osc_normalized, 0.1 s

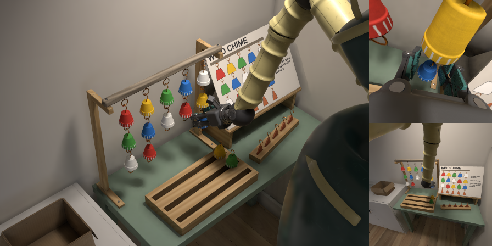R 845 -167 188, 81 12 -57, 15 -99 0, 51. Camera -308 685 1403, 63 -42 -66, -55 -83 1

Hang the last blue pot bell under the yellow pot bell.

[0.000, 0.000, 0.000, 0.000, 0.000, 0.000, -0.16]
